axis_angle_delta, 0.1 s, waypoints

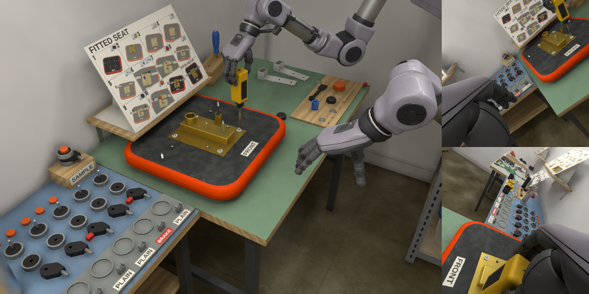R 529 -216 261, -1 1 -100, 87 50 0, 36, tips 15 20 124, 23 70 125, 5 71 125, -12 43 56, -28 40 50. L 475 325 325, 6 6 -100, -74 67 0, 96, tips 15 12 123, 26 -105 124, 5 -106 125, -16 -106 122, -40 -102 103. Base. Camera 819 894 893, -15 -77 -62, -98 22 -3

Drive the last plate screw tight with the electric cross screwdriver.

right position: 0.0 0.0 -0.1; gripper: 2.1; thumb: 0.4 4.0 -1.5; index: -0.1 -1.8 -0.6; middle: 0.0 -2.0 -0.9; ring: 0.0 0.0 0.0; little: 0.0 0.0 0.0
left position: 0.1 0.0 0.0; rotation: -0.83 0.29 -0.47 0.4; thumb: 0.0 0.0 0.0; index: 0.0 0.0 0.0; middle: 0.0 0.0 0.0; little: 0.0 0.0 0.0
base: 0.0 0.0 0.0
